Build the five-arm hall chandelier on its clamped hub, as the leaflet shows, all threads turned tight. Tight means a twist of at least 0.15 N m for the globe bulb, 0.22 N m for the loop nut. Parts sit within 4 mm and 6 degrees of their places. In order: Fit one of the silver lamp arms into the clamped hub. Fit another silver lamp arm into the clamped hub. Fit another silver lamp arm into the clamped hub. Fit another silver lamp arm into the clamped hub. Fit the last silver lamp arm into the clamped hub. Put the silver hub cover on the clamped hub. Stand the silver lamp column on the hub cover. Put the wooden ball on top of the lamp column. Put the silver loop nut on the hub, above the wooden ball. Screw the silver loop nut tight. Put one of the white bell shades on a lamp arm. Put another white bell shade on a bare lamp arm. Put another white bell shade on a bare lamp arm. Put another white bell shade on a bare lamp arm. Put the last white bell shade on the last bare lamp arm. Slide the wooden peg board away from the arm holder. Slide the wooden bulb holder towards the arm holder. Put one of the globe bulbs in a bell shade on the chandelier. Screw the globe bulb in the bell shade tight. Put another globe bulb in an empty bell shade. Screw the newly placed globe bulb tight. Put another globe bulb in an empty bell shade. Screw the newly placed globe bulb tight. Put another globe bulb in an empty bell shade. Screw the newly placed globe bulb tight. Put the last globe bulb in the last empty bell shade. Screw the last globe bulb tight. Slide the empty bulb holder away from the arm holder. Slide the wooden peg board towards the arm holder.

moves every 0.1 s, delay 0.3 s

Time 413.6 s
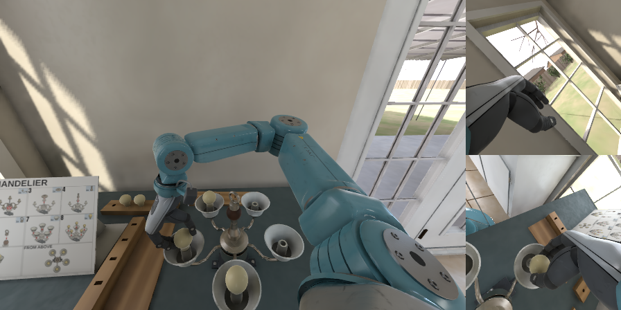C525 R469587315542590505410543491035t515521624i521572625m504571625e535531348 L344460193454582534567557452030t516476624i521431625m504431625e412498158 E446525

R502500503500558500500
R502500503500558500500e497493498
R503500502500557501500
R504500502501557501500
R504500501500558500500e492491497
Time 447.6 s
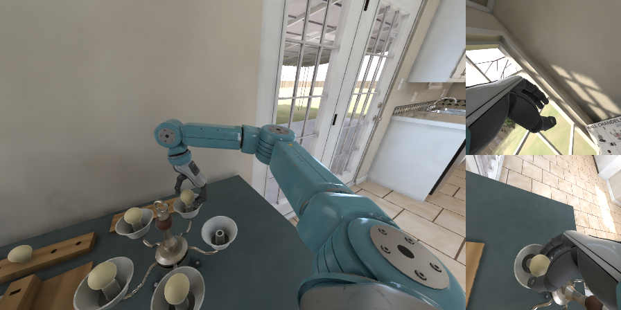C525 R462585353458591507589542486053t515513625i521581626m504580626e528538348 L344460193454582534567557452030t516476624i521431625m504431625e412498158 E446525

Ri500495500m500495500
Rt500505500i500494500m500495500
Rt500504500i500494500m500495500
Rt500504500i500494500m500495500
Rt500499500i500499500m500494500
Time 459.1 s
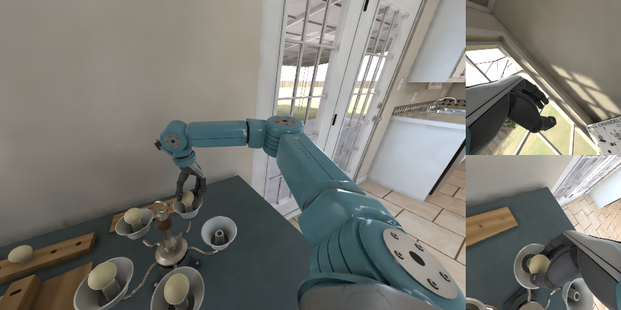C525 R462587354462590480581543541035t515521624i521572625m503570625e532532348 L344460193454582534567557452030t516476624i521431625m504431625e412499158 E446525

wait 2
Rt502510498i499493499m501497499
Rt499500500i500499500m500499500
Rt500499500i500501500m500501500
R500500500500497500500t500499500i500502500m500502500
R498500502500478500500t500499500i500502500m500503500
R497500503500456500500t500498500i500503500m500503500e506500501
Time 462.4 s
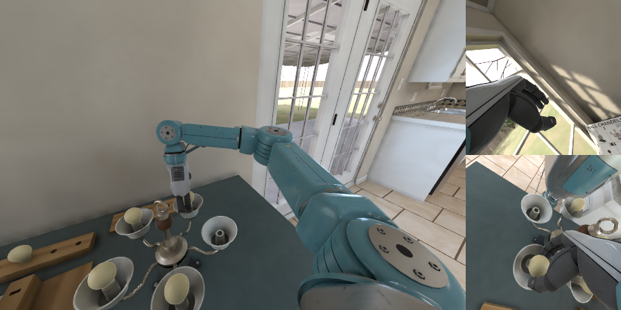C525 R462587353480590538542543420053t515513624i521581626m504581625e527539348 L344460193454582534567557452030t516476624i521431625m504431625e412498158 E446525

R501499503500447500500e504496500
R500499502500466500500
R500500501500487500500
hold
hold
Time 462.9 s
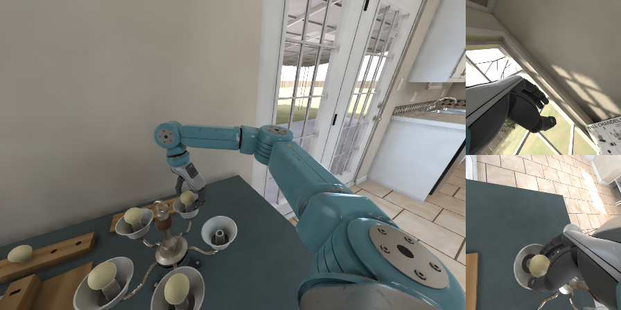C525 R462587353459591508589542483053t515513624i521581626m504581625e528539348 L344460193454582534567557452030t516476624i521431625m504431625e412498158 E446525

hold
Rt500506500i500495500m500495500
R499501500500501501500
Ri500495500m500495500
Rt500504500i500494500m500495500
Rt500504500i500494500m500495500
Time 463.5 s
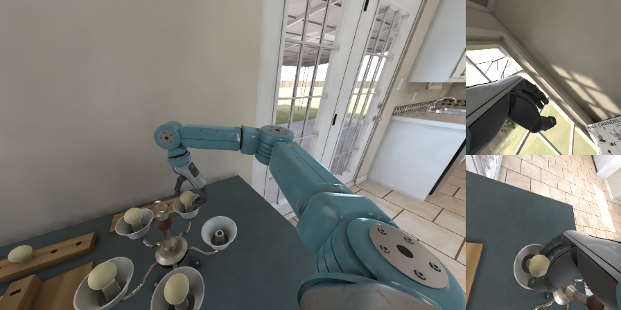C525 R462587353458591507589542484049t515515624i521579626m504578625e528539348 L344460193454582534567557452030t516476624i521431625m504431625e412499158 E446525

Rt500504500i500494500m500495500
Rt500499500i500499500m500495500
R500500500500504500500t501504499i499496499m500499499
R500500499500523500500t501512498i499491498m500497499
R499500497500543500500t502519496i499488497m500496498
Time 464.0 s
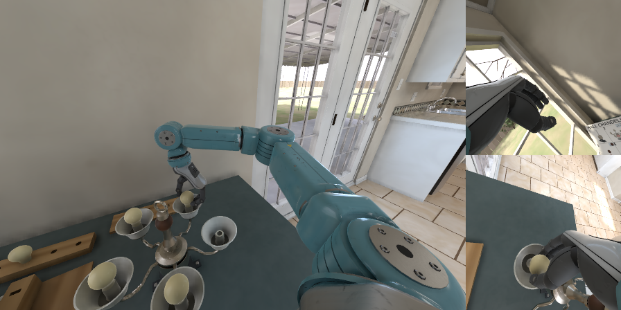C525 R462587353458590508589543484038t515519625i522573626m504572626e528539348 L344460193454582534567557452030t516476624i521431625m504431625e412499158 E446525

R498500496500553500500t502515498i500490498
R498500497499556500500t502516497i500489498m500495499e497498500
R497500497499557500500t502517496i499487497m500494498
R497500498500557500500t502520495
R496500499500556500500i499486496m500494498e503499500
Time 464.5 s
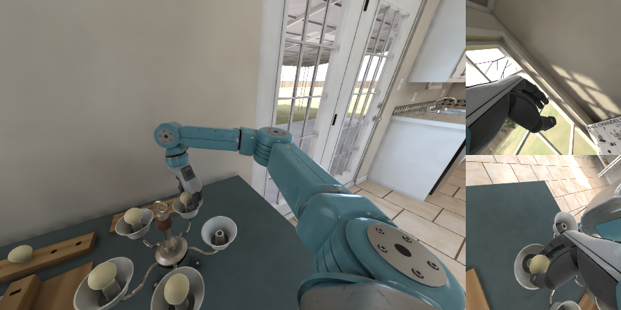C525 R462587353473590533556543429036t515521624i522571626m504571625e527539348 L344460193454582534567557452030t516476624i521431625m504431625e412498158 E446525

R496500500499556500500e504497500
R496500500499557500500e506497500
R496500501500557500500e507499501
R497500502500556500500e509499501
R497500503500556501500
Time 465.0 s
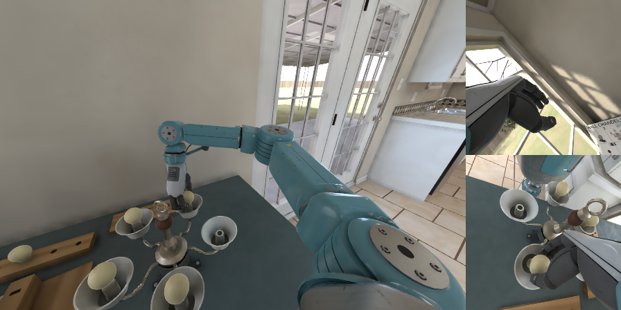C525 R462587353519591538459543419035t514521624i522571625m504571625e528538348 L344460193454582534567557452030t516476624i521431625m504431625e412498158 E446525

R498500503500557501500
R499500504500557501500e511494500
R499500504499557501500
R500500504499556501500
R501500504500556500500
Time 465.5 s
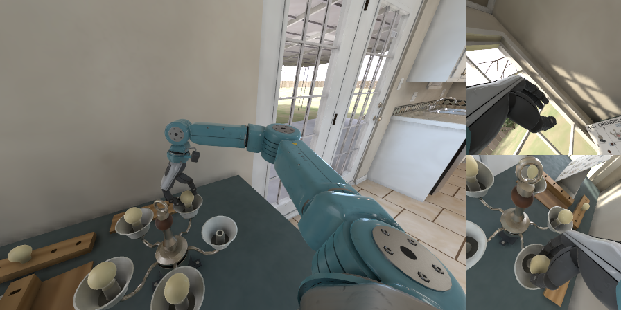C525 R462587353542590508411543484035t514521624i522571625m504571625e533537348 L344460193454582534567557452030t516476624i521431625m504431625e413498158 E446525

R502500504500557500500
R502500504500557501500e505494499
R503500503500557501500
R503500502500557500500
R503500502500557500500
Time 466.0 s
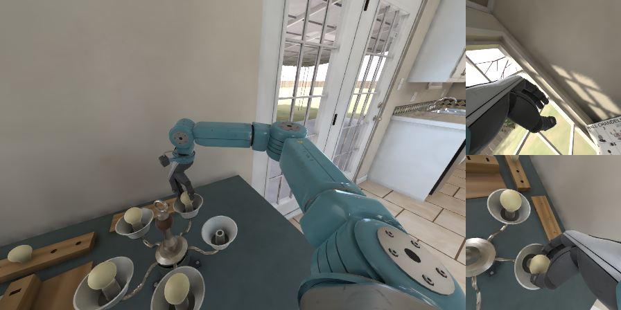C525 R462587354528590468440543568035t514521624i522571625m504571625e536535348 L344460193454582534567557452030t516476624i521431625m504431625e412498158 E446525

R504500501500556500500e495496500
R504500500501556500500e494495499
R504500499500557500500e492496499
R503500498500557500500e491497499
R503500498500557499500t504520496
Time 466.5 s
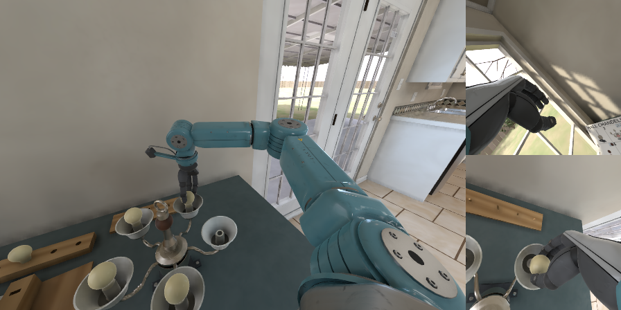C525 R462587353483590461535543583035t514521624i522571625m504571625e535533348 L345459193454582534567557452030t516476624i521431625m504431625e413497159 E446525

R502500497500553499500
R501500498500534499500
hold
hold
R500500500501500500500
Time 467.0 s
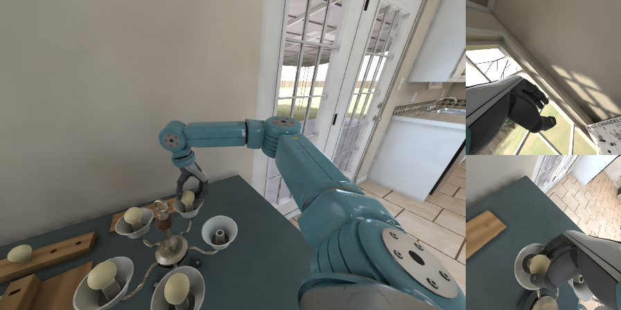C525 R462587353460590484585543532035t515521624i522571625m504571625e531533348 L344460193454582534567557452030t516476624i521431625m504431625e413498158 E446525

hold
hold
Rt502510498i499493499m500497499
R500500500499501499500t499500500i500500501m500499500
Rt500499500i500501500m500501500
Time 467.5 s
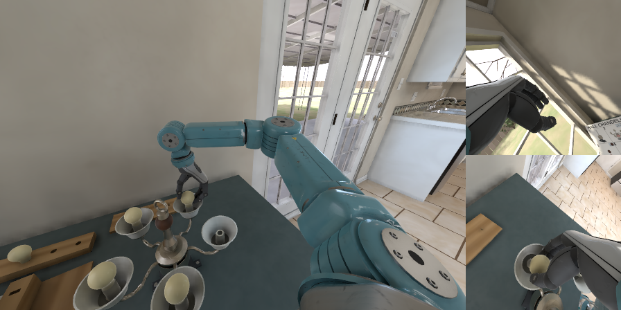C525 R462587353460590486585543531035t515521624i522571625m504571625e531533348 L345460193454582534567557452030t516476624i521431625m504431625e413498158 E446525

R500500500500497500500t500498500i500501500m500502500
R499500501501478500500t500498500i500502499m500502500e504498500
R498500503500458500500t500498500i500503500m500503500
R497500503500449500500t500493500i500507500m500507500
R496500502500448500500t500495500m500507500e508499500
R496499501500447500500
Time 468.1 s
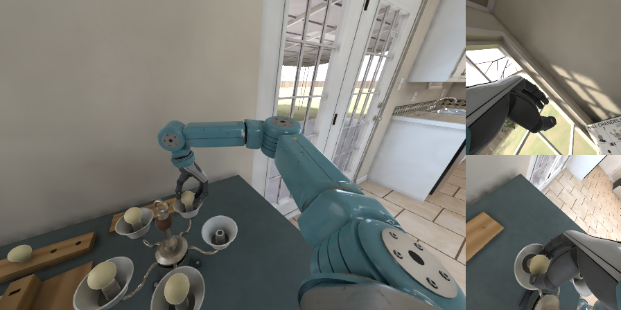C525 R462587354466591474572542554041t515518624i522574625m504574625e532532348 L345459193454582534567557452030t516476624i521431625m504431625e413497159 E446525

R497499500500447500500
R497501500500447500500
R496500500500447500500
R497499499500448501500i499500500e504502501
R497500497500448501500
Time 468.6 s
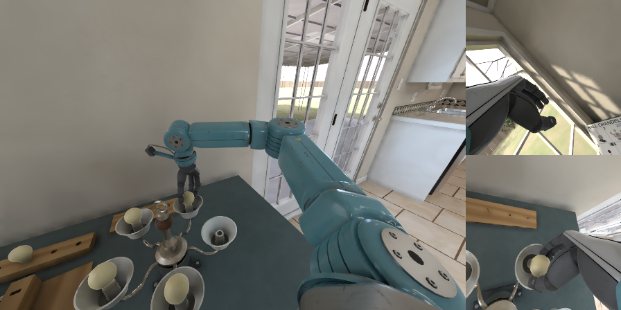C525 R461588354502591458497542590052t515513624i522580626m504581625e535534348 L344460193454582534567557452030t516476624i521431625m504431625e412498158 E446525

R498500497500447500500
R498499497500447500500e498501500
R498499496500447500500
R499500496500448500500
R500501497500447500500
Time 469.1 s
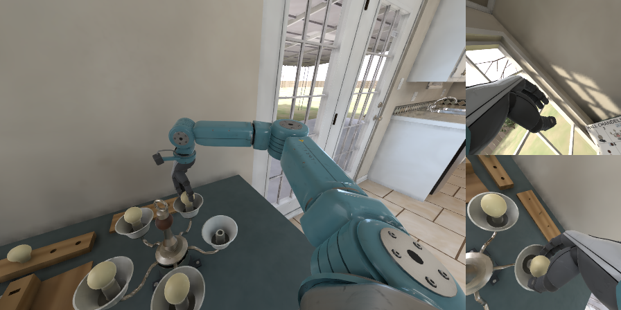C525 R462586353533591473429542557053t515513624i521580626m504581625e536535348 L345459193454582534567557452030t516476624i521431625m504431625e413497159 E446525

R501500497500447500500e493503500
R501500496500447500500
R502500497501451500500
R501501499500469500500
R500500500500488500500
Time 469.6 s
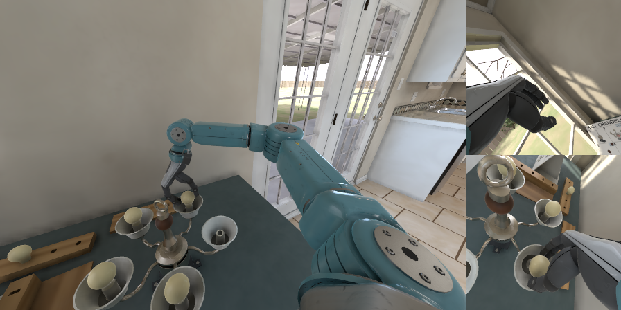C525 R461587353539591515416542466053t515513624i521580626m504581625e532537348 L344460193454582534567557452030t516476624i521431625m504431625e413498158 E446525

R500500500
hold
hold
R501500500t501505500i500495500m500495500
R501500500500501500500
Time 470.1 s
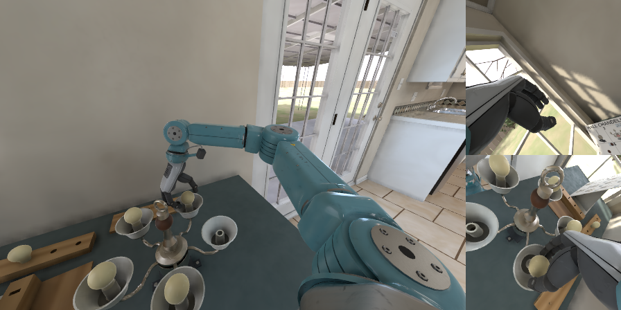C525 R462587353533591526428542444053t515513624i521580626m504581625e531538348 L344460193454582534567557452030t516476624i521431625m504431625e413498158 E446525

Rt500505500i500495500m500495500
Rt500504500i500494500m500495500
Rt500504500i500494500m500495500
Rt500504500i500494500m500495500
Rt500499500i500499500m500495500
Rt500503499i500496499m500499499
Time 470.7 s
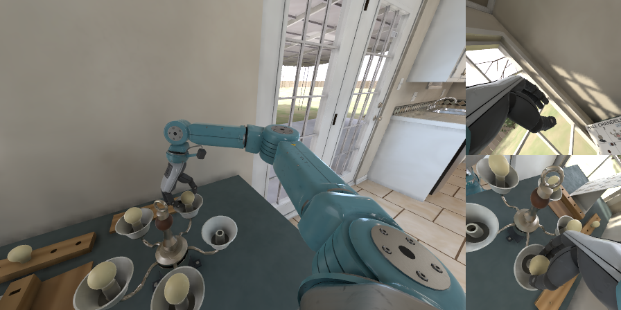C525 R462587353533591526428542445040t515518624i521573626m504573625e531538348 L344460193454582534567557452030t516476624i521431625m504431625e413498158 E446525

Rt501512498i500491498m500497499
R500500501500503500500t501521496i500486497m500495498
R500499501500515500500t502522495i500485496m500494498e502496500
R499499502500528500500t502522495i499484496m500493498
R499500503500535500500
R499500503500536500500m501492498
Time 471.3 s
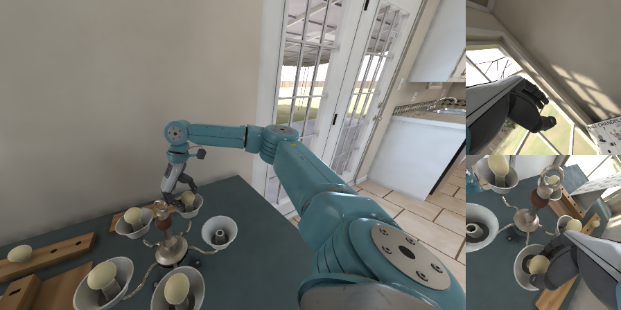C525 R462587353534591524426542448036t515520624i521571626m504571625e532538348 L344460193454582534567557452030t516476624i521431625m504431625e413498159 E446525

R499500503500534500500e504497500
R499500503500532500500
R500499502500531500500
R500499502500531500500
R500500503500532500500e504495499
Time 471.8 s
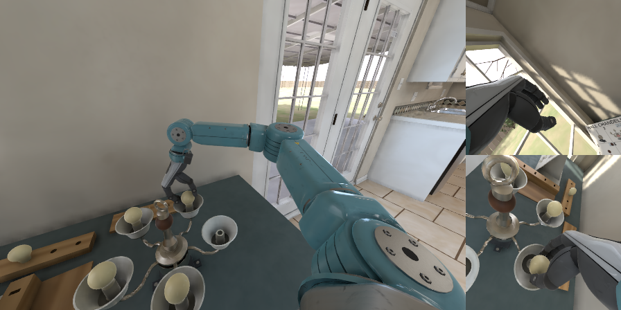C525 R462586353543590500410543500036t515520624i521571626m504571625e534536348 L345459193454582534567557452030t516476624i521431625m504431625e413497159 E446525

R501500503501532500500t506522495
R501499503501532500500
R501499503500529501500
R500499503500519501500t510522495
R500499502501508500500
